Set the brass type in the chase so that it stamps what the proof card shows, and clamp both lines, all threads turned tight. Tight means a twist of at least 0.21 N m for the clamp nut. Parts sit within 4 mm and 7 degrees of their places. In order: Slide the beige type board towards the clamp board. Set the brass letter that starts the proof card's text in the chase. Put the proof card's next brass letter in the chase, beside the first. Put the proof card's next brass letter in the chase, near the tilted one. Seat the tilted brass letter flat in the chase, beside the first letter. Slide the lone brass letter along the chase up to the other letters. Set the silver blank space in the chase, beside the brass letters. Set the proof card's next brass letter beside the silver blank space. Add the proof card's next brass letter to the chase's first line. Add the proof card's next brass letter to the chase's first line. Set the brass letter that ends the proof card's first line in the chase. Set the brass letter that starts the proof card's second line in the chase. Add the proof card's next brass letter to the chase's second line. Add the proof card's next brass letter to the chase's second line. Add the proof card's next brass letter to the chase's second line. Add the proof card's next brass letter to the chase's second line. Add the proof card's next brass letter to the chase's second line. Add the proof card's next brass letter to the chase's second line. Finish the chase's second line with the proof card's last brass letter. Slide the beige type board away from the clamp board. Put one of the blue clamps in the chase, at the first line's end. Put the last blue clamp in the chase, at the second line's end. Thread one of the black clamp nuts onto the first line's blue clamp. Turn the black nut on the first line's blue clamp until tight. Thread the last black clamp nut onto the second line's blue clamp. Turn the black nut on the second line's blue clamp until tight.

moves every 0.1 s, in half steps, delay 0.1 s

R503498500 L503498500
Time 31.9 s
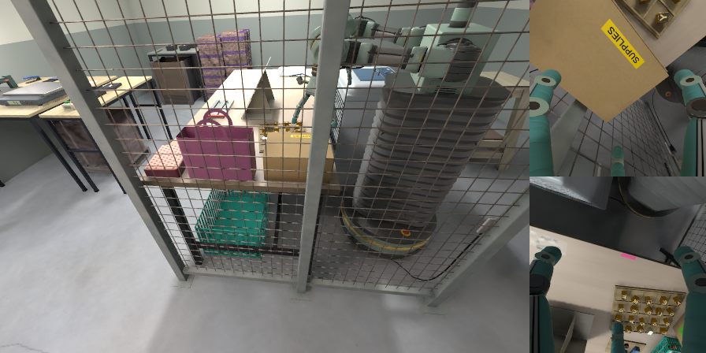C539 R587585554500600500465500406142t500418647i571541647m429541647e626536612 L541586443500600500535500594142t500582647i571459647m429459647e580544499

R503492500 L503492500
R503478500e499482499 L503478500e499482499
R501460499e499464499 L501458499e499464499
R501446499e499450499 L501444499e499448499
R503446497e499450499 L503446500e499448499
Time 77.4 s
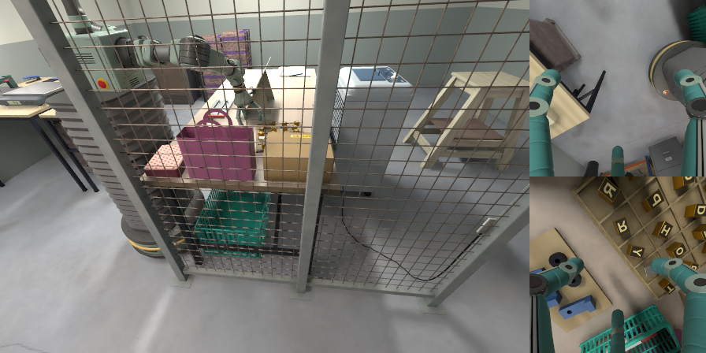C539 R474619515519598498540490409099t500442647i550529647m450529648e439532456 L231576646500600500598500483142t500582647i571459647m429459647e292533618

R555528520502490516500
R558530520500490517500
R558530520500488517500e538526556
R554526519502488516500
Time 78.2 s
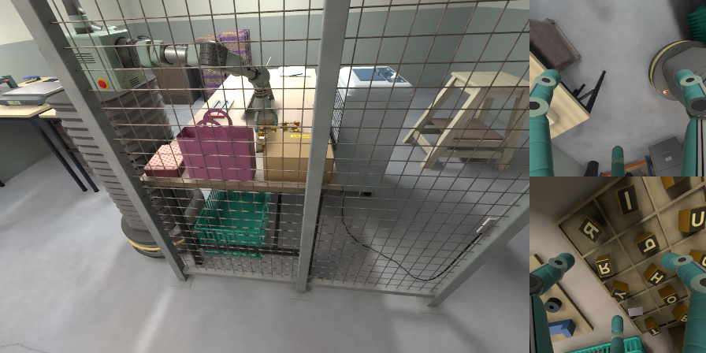C539 R492629522501600500552499414116t500434647i557533647m442533647e450538474 L231576646500600500598500483142t500582647i571459647m429459647e292533618

R503498500
hold
R497496497500500500500
hold
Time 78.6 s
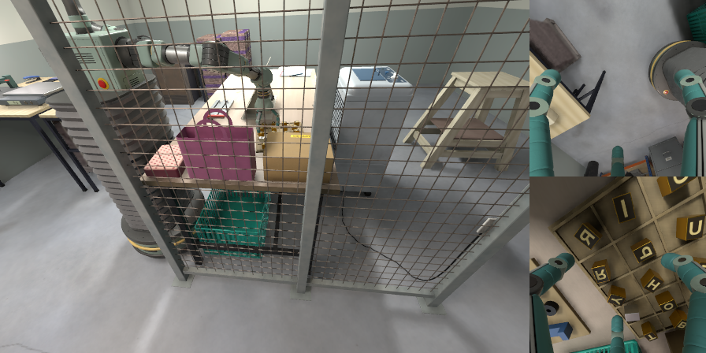C539 R492629522500600500552500415116t500434647i557533647m442533647e451538475 L231576646500600500598500483142t500582647i571459647m429459647e292533618

hold
R499498499500500497500t500503500i497499500m501500500
R496498499500500494500t500507500i493496501m506497501
R494500497500500486500t500503500i498499500m501500500
R493500499501500479500t500498500i501500500m500500499
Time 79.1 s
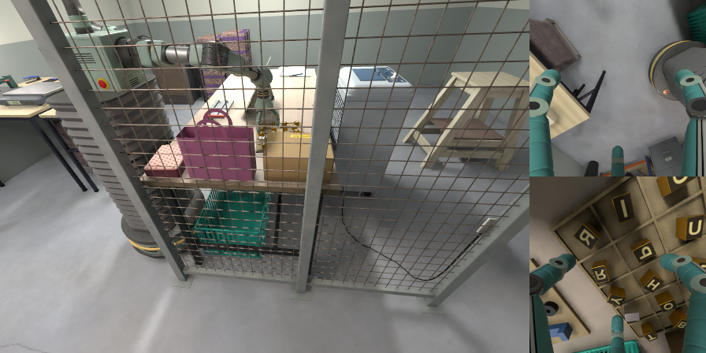C539 R492629522501600500552499415111t500437647i555532647m444532647e450538474 L231576646500600500598500483142t500582647i571459647m429459647e292533618

R493502499501500470500
R491502497501500467500i502501500
R490502499501500467500
R490502499501500470500
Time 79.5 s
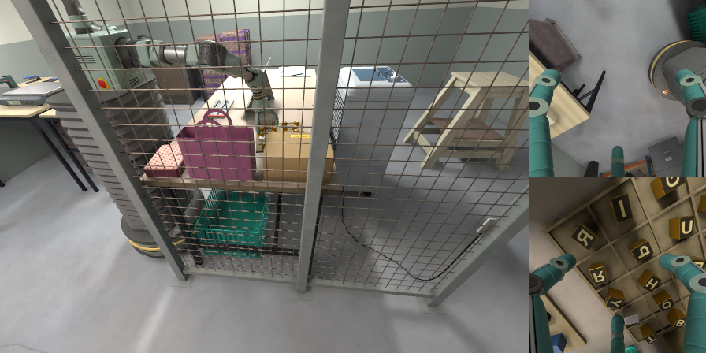C539 R492630522516599500552492415113t500435647i555532647m444532647e449537471 L231576646500600500598500483142t500582647i571459647m429459647e292533618

R492500500502500477500
R494500500501500484500
R497506500
R499516499e506510506
